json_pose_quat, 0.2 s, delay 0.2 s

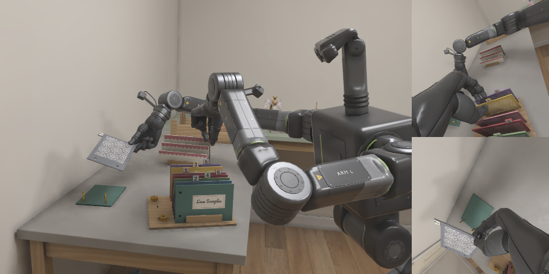R 691 -263 159, 49 85 -20, 24 -35 -91, 0, tips 15 41 124, 25 52 126, 6 52 125, -10 43 56, -22 41 51. L 458 -79 223, -2 -24 -97, -23 95 -23, 13, tips 15 -33 124, 23 -60 126, 6 -60 125, -10 -40 66, -21 -39 60. Base. Camera 633 942 477, -15 -96 -23, -99 15 4
{"right": {"position": [0.691, -0.263, 0.159], "rotation": [0.570, -0.771, 0.052, -0.279], "gripper": 0.000, "thumb": [0.015, 0.041, 0.124], "index": [0.025, 0.052, 0.126], "middle": [0.006, 0.052, 0.125], "ring": [-0.010, 0.043, 0.056], "little": [-0.022, 0.041, 0.051]}, "left": {"position": [0.458, -0.079, 0.223], "rotation": [0.024, 0.116, -0.986, 0.117], "gripper": 0.013, "thumb": [0.015, -0.033, 0.124], "index": [0.023, -0.060, 0.126], "middle": [0.006, -0.060, 0.125], "ring": [-0.010, -0.040, 0.066], "little": [-0.021, -0.039, 0.060]}, "base": [0.000, 0.000, 0.000]}

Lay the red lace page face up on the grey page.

{"right": {"position": [0.727, -0.271, 0.103], "rotation": [0.601, -0.756, 0.178, -0.192], "thumb": [0.022, 0.082, 0.097], "index": [0.016, 0.026, 0.112], "middle": [0.004, 0.033, 0.112], "ring": [-0.010, 0.043, 0.055], "little": [-0.021, 0.041, 0.051]}, "left": {"position": [0.435, -0.063, 0.157], "rotation": [-0.003, 0.015, -0.996, 0.082]}}
